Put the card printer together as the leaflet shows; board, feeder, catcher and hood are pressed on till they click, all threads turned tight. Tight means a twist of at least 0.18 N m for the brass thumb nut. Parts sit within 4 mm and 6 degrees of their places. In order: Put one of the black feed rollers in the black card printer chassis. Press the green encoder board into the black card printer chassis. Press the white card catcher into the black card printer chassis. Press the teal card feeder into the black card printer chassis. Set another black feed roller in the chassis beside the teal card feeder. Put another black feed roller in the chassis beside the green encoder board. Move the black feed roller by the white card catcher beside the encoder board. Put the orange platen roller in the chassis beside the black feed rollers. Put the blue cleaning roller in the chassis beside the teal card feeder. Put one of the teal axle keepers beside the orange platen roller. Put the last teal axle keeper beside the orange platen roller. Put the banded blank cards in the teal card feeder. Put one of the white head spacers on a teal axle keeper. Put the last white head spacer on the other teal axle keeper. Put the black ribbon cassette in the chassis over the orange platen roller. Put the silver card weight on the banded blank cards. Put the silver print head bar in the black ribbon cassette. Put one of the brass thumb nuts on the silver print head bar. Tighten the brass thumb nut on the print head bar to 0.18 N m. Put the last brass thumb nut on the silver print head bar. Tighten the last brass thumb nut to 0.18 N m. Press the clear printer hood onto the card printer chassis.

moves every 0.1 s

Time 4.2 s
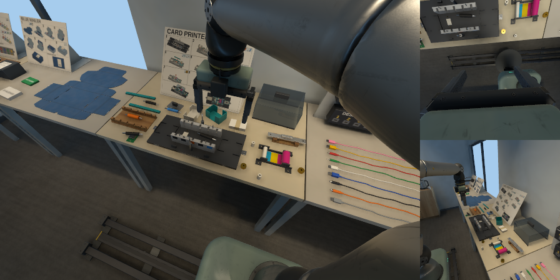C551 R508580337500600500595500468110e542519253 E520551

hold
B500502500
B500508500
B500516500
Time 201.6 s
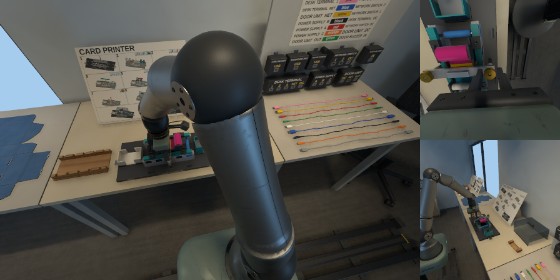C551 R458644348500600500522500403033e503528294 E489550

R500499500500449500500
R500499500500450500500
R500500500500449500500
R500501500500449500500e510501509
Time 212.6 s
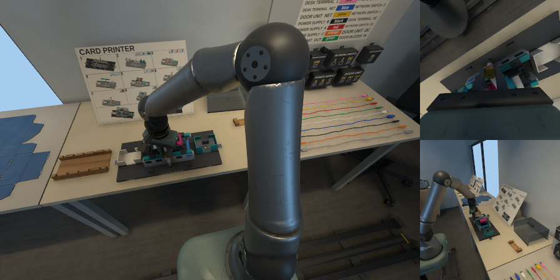C551 R458644348500600500406500533023e523532313 E489550

R500500500500550500500
R500500500500551500500
R500500500500551500500
R500500500500551500500
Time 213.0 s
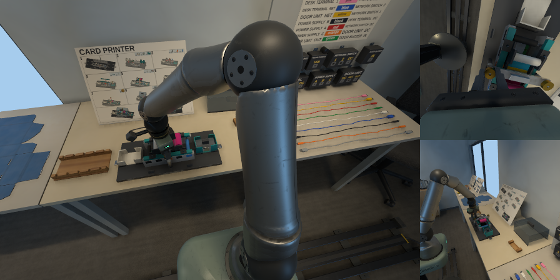C551 R458644349499600500448500585023e518530308 E489550

R500500500500551500500
R500500500500550500500
R500500500500550500500
R500500500499551500500
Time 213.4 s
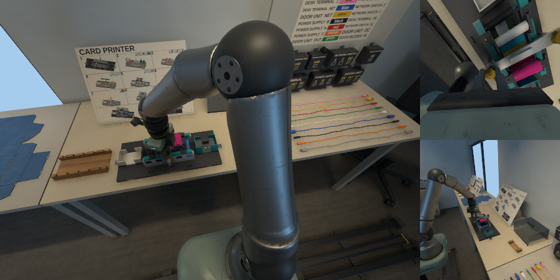C551 R458644349499600500523500597023e514529304 E489550

R500500500499551500500
R500500500499551500500
R500500500499551500500
R500500500499551500500
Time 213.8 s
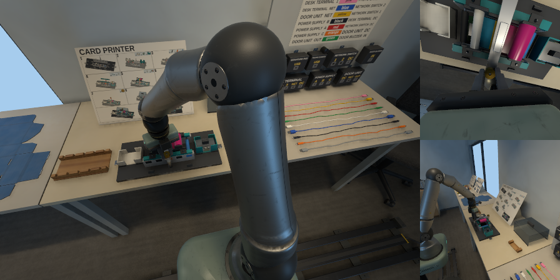C551 R458644349500600500590500544023e510528300 E489550

R500499500499551500500
R500499500499551500500
R500499500500551500500
R500499500500551500500
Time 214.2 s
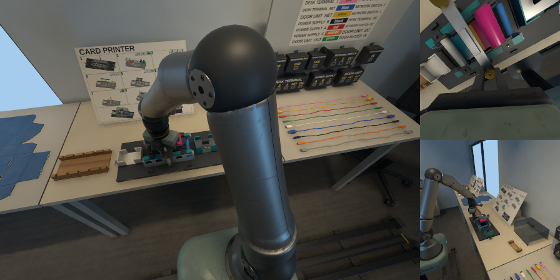C551 R458644349500600500594500467023e507528298 E489550

R500499500500551500500
R500499500500551500500
R500499500500550500500
R500499500500550500500
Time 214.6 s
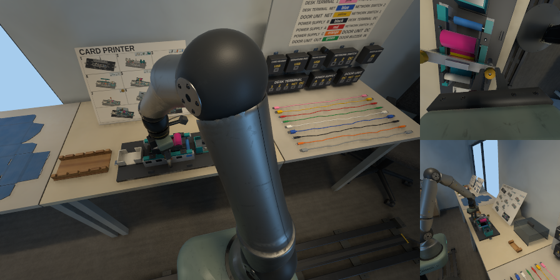C551 R458644349500600500544500410023e504528295 E489550

R500499500499551500500
R500499500499551500500
R500499500500551500500
R500499500500539500500
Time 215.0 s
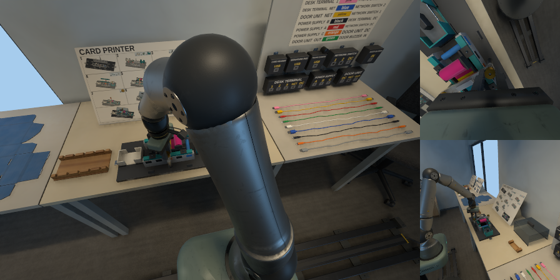C551 R458644348500600500469500405023e501528292 E489550

R500499500500518500500
hold
hold
R500499500500500500510
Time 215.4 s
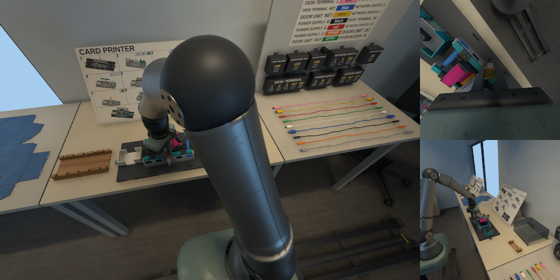C551 R458644348500600500461500408024e500528291 E489550

hold
hold
hold
R500500500500496500500
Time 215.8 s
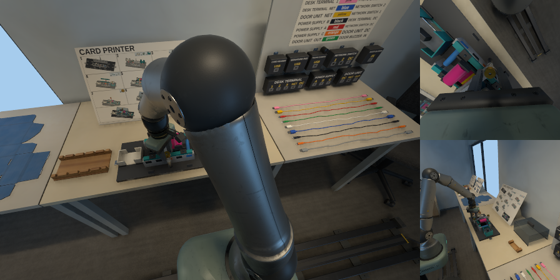C551 R458643349500600500462500408033e500528291 E489550

R500500500500478500500
R500500500500459500500
R500500500500451500500
R500500500500449500500
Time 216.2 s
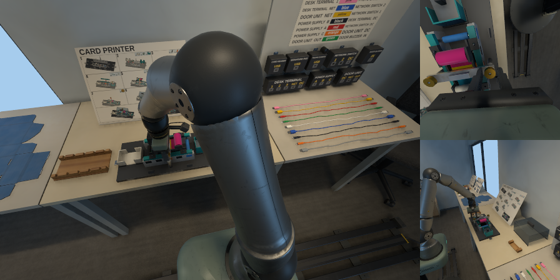C551 R458643348500600500513500401033e502528293 E489550

R500500500500449500500
R500500500500449500500
R500500500500449500500
R500500500500450500500
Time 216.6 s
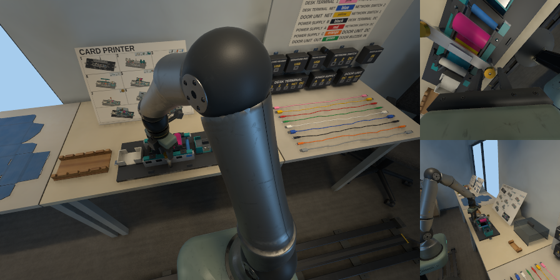C551 R458644349500600500585500447033e505528296 E489550

R500500500500450500500
R500500500500449500500
R500500500500449500500
R500500500500449500500
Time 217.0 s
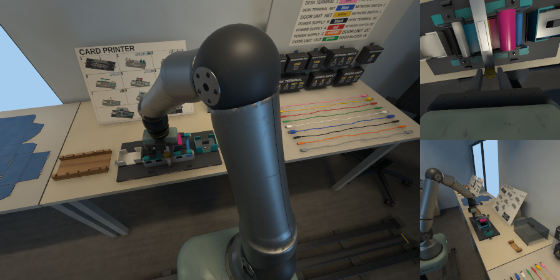C551 R458643349500600500597500523033e508528299 E489550

R500500500500449500500
R500500500500450500500e510502509
R500500500500450500500
R500500500500449500500
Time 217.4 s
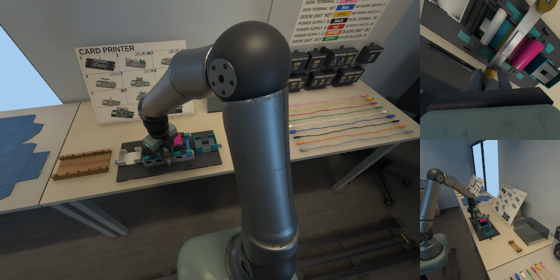C551 R458643348500600500553500585033e512529302 E489550

R500500500500449500500
R500500500500450500500
R500500500500450500500
R500500500500449500500
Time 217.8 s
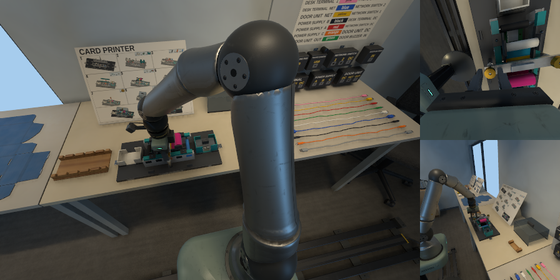C551 R458643348500600500487500599033e516529305 E489550

R500501500500449500500
R500500500500449500500
R500500500500449500500
R500500500500450501500
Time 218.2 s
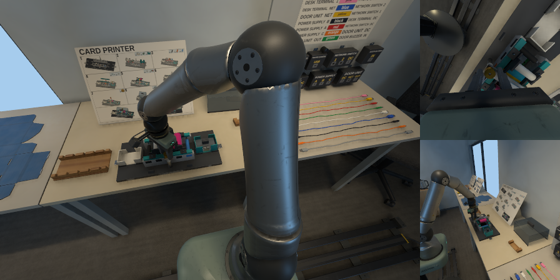C551 R458643349500600500415500553033e520531310 E489550

R500500500500450500500
R500500500500449500500
R500501500500449500500
R501500500500453500500
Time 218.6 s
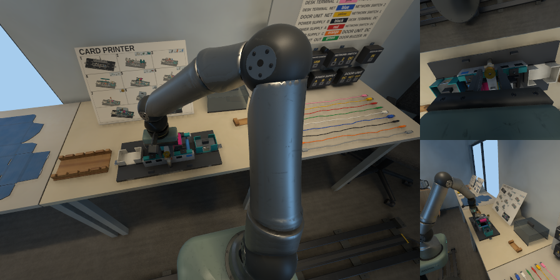C551 R458643348500600500402500478033e524533315 E489550

R500500500500471500500
hold
hold
R500500500500500501467
